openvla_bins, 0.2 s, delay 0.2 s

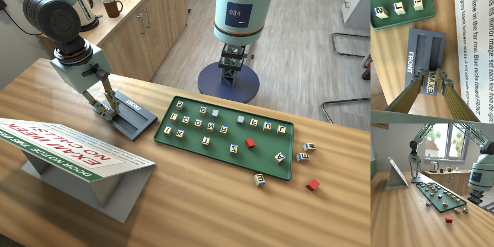R -277 -48 703, 5 55 83, -63 67 -41, 27. Camera 592, -5 -56 -83

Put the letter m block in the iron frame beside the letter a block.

126 128 129 128 128 128 25
